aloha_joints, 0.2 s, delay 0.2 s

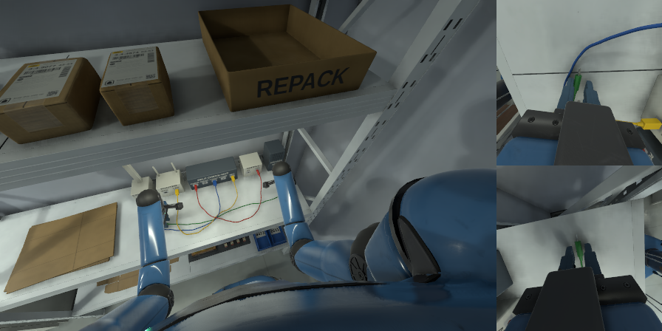R joints 9 8 92 -18 -97 80, 476 -347 21, -2 -31 -95, -100 2 1, 22. L joints 2 9 91 -5 -99 74, 497 254 17, 2 9 -100, 97 -22 -1, 22. Torso joints 789. Base. Camera 102 -22 828, 59 -18 -79, -29 -96 0
[0.041, 0.161, 1.584, -0.094, -1.725, 1.289, 0.23, 0.157, 0.132, 1.601, -0.314, -1.692, 1.389, 0.23, 0.789, 0.000, 0.000, 0.000]

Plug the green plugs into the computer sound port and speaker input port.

[0.018, 0.156, 1.579, -0.135, -1.703, 1.308, 0.23, 0.156, 0.132, 1.587, -0.314, -1.679, 1.393, 0.23, 0.789, 0.000, 0.000, 0.000]
